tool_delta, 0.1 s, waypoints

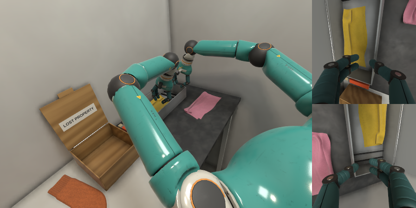R 86 468 853, -27 94 21, -75 -34 57, 24, tips 0 -21 146, 12 20 147, -12 20 147. L -29 468 704, -27 94 21, 74 34 -58, 23, tips 0 21 145, 12 -20 147, -12 -20 147. Base. Camera 1392, -6 57 82, 99 11 0

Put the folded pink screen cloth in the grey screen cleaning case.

R464466491512501500499t500500500i500501500m500500500 L537534492498500500501t500500500i500500500m500499500 B500500500
